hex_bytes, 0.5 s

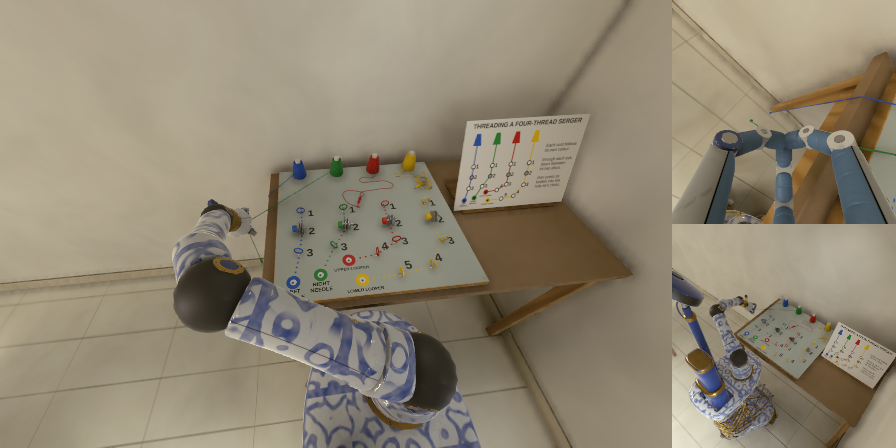R -316 669 531, -8 82 57, 93 -14 33, 0, tips 0 -5 135, 6 5 135, -7 4 135. Base. Head -7 51. Camera 1429, 0 78 62, 100 0 0

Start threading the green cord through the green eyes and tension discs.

7C27F27D9800800800FFA800800800800800800800800800800800800800800
